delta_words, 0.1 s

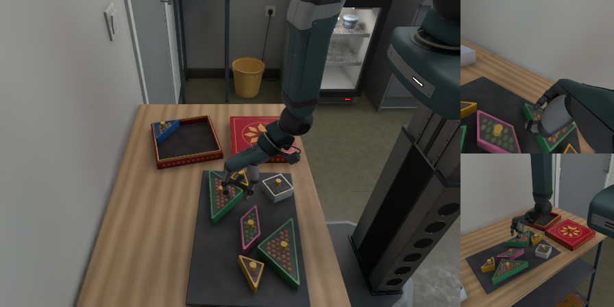R 28 629 539, -10 94 -33, -100 -9 5, 15, tips 15 26 124, 15 68 125, 6 43 74. Base. Camera 1564, 1 67 74, 100 -2 0

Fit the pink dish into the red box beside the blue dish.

R right 23 down 8 near 35 ccw 4 tipright 3 open 1t500500500i500500500m500500499 B500500500
